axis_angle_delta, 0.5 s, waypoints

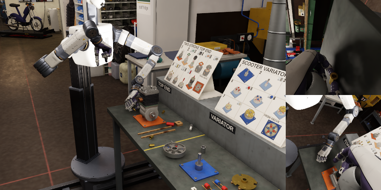R 374 -314 393, 0 0 -100, -10 100 0, 47, tips 15 5 125, 15 89 126, 6 44 74, -10 40 66, -21 39 60. L 425 -72 1, 59 -26 -77, 40 91 0, 5, tips 17 -30 107, 19 -56 107, 6 -44 68, -10 -41 60, -22 -40 54. Base. Camera 1370 -1501 787, -49 79 -36, 85 52 -1

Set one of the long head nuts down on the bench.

right position: 0.1 0.0 0.0; gripper: 4.6; thumb: 0.0 0.0 0.0; middle: 0.0 -0.1 0.0; ring: 0.0 0.0 0.0; little: 0.0 0.0 0.0
left position: 0.0 0.0 -0.1; rotation: 0.48 0.55 0.69 0.2; gripper: 2.5; thumb: 0.0 0.9 0.0; index: -0.2 -1.6 0.0; middle: 0.0 0.0 0.5; ring: 0.0 0.1 0.5; little: 0.0 0.1 0.4
base: 0.0 0.0 0.0
